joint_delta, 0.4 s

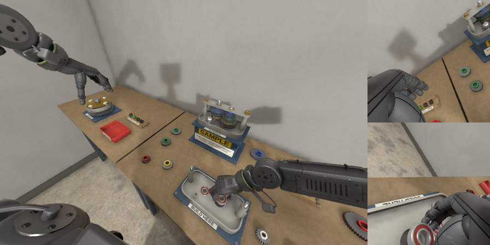R joints 98 36 -120 118 110 -33 -42, 359 -23 66, 0 0 -100, -28 96 0, 33, tips 13 15 104, 20 60 106, 5 61 105, -8 35 48, -18 35 43. L joints 41 123 -18 112 118 -67 10, 364 438 395, 0 0 -100, -100 0 0, 81, tips 13 10 103, 18 -89 104, 3 -90 105, -11 -90 102, -24 -88 86. Torso joints 768. Base. Camera 132 35 571, 73 30 -62, 39 -92 0

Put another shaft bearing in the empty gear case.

R476490491485481515498485t501517496i499492498m500491497r500499501l500500500 B500500500
